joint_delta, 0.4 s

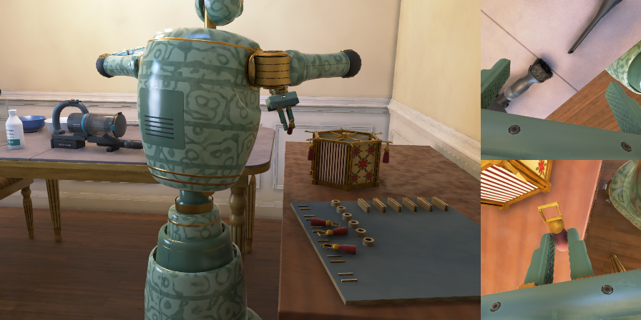R joints 103 25 -99 119 148 -134 -87, 362 -145 157, -12 -41 -90, -80 58 -16, 17. L joints 21 86 8 130 150 -135 62, 341 392 241, 1 0 -100, -50 -87 0, 110. Torso joints 275. Base. Camera -1017 -921 435, 78 57 -25, 59 -81 1

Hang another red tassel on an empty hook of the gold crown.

R559326294461533504310494 L497501506500504498502500 T499
